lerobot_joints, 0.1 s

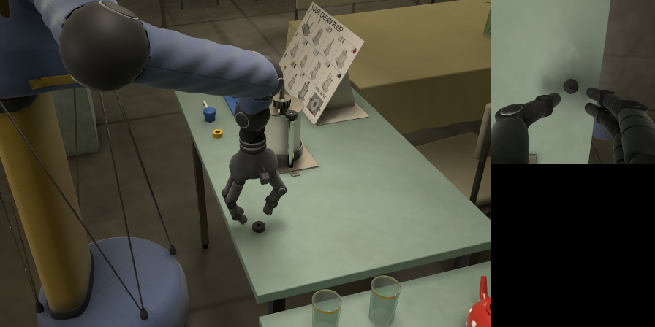R joints 99 77 -129 125 -63 -15 -53, 477 -484 53, 0 1 -100, -99 -13 0, 44, tips 0 -34 176, 15 33 178, -15 33 178. Torso joints 781. Base. Camera 336 -1520 876, 10 83 -55, 99 -14 -3
{"j1.pos": 98.5, "j2.pos": 76.5, "j3.pos": -128.8, "j4.pos": 125.3, "j5.pos": -63.1, "j6.pos": -15.5, "j7.pos": -53.3, "grip.pos": 29, "thumb_x.pos": 0.0, "thumb_y.pos": -33.8, "thumb_z.pos": 176.2, "index_x.pos": 15.2, "index_y.pos": 32.8, "index_z.pos": 178.1, "middle_x.pos": -15.2, "middle_y.pos": 32.6, "middle_z.pos": 178.1, "t1.pos": 780.9, "forward.pos": 0.0, "left.pos": 0.0, "turn_left.pos": 0.0}

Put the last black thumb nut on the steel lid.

{"j1.pos": 94.2, "j2.pos": 76.8, "j3.pos": -124.7, "j4.pos": 124.7, "j5.pos": -63.4, "j6.pos": -16.2, "j7.pos": -53.8, "grip.pos": 29, "thumb_x.pos": 0.0, "thumb_y.pos": -33.6, "thumb_z.pos": 176.2, "index_x.pos": 15.2, "index_y.pos": 32.7, "index_z.pos": 178.1, "middle_x.pos": -15.2, "middle_y.pos": 33.0, "middle_z.pos": 178.0, "t1.pos": 788.3, "forward.pos": 0.0, "left.pos": -0.1, "turn_left.pos": 0.0}
